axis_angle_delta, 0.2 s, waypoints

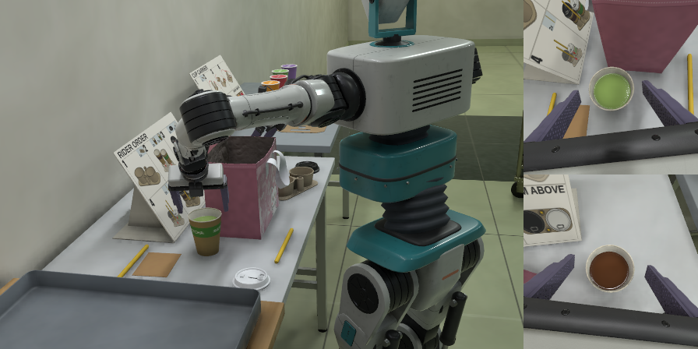R 706 -45 129, 54 24 -81, 40 -92 0, 124. L 377 363 143, 47 -35 -81, -59 -81 0, 108. Base. Camera -882 1076 775, 76 -55 -36, -60 -80 -5

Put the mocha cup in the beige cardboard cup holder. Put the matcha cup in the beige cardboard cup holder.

right position: 1.0 0.4 -2.1; rotation: 0.10 -0.91 -0.40 0.2
left position: 0.8 -0.7 -1.2; rotation: -0.23 0.17 -0.96 0.1; gripper: 12.8
base: 0.0 0.0 0.0
